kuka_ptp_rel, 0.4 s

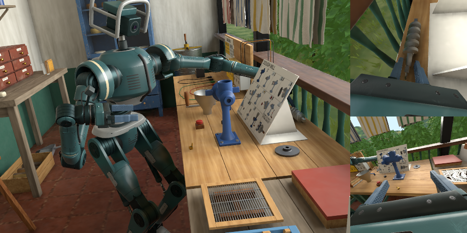R joints 4 31 45 122 -74 89 -36, 380 -324 242, 60 79 -14, 80 -60 1, 110. L joints 67 61 -80 49 -43 47 -95, 619 483 27, 64 -42 -64, -72 -62 -31, 30. Torso joints 324. Base. Camera 1143 -1001 560, -61 72 -33, 78 62 -11

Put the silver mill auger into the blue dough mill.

L: PTP_REL {A1 0.13, A2 -0.61, A3 -0.09, A4 -0.92, A5 -0.08, A6 0.58, A7 0.18}
L: GRIP(8.7)
